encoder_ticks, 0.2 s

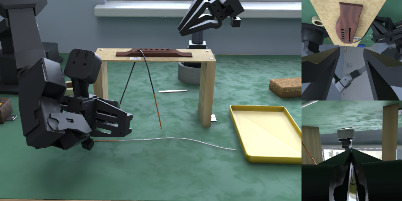R joints 27 50 74 52 114 -138, 334 -165 842, -91 34 -23, -35 -94 0, 0. L joints 62 9 99 43 25 -52, 260 -41 983, 9 -81 -58, 99 12 -1, 31. Camera 949 -50 1141, -91 -7 -42, -8 100 1
2356,2615,2891,2642,3350,482,0,2758,2151,3175,2535,2337,1455,31

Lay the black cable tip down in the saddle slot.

2338,2618,2851,2599,3341,481,0,2758,2151,3175,2535,2337,1455,31
